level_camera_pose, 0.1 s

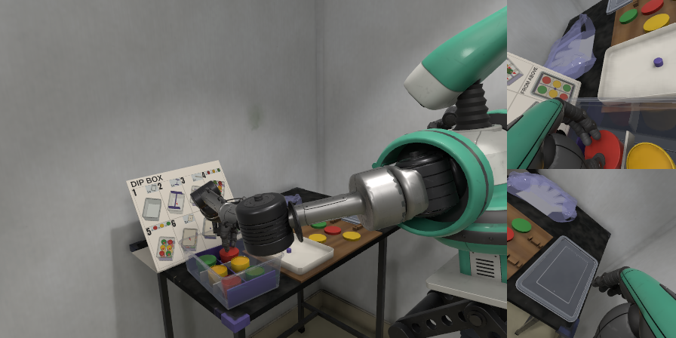R 560 342 1238, 0 100 1, -66 -1 75, 96, tips 15 -12 123, 21 106 124, 4 106 125, -13 107 122, -28 104 102. L -102 483 993, 0 100 -1, -26 -1 -97, 17, tips 16 -32 123, 23 -63 125, 6 -64 124, -10 -41 65, -22 -39 58. Base. Camera 1341, -1 24 97, 100 5 0
R640586559500600501434499575096t500500500i500500500m500500500r500500500l500500500 L475621498500600499474499403017t500500500i500500500m500500500r500500500l500500500 B500500500

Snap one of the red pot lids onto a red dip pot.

L475622498500600499474499403023t499504501i500498500m500498501r500500502l500500502
